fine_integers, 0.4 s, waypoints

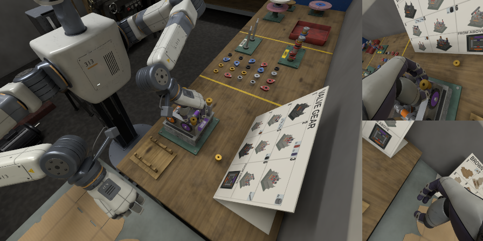R 563 -285 137, 0 0 -100, 100 5 0, 24, tips 15 27 124, 23 66 126, 7 67 125, -9 40 66, -21 39 59. L 555 29 165, 0 0 -100, -67 -75 0, 18, tips 15 -30 124, 24 -64 125, 6 -63 124, -10 -41 63, -21 -39 57. Camera 765 -271 657, -40 44 -80, 80 60 -6
56259,-28492,13662,-21628,-22763,50,2429,1490,2720,12403,2348,6630,12550,652,6667,12510,-946,4007,6586,-2105,3857,5929,55457,2890,16481,29340,-11189,20,1820,1532,-3019,12388,2365,-6428,12528,619,-6250,12445,-988,-4053,6305,-2114,-3893,5708

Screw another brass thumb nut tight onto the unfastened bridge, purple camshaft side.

56286,-28445,13611,-21630,-22763,67,2438,1515,2753,12379,2344,6625,12552,654,6673,12507,-948,4011,6587,-2130,3906,5864,55486,2954,16476,21571,-22822,26,305,1532,-3619,12288,2283,-6036,12405,619,-5950,12445,-980,-4048,5854,-2014,-3993,5408
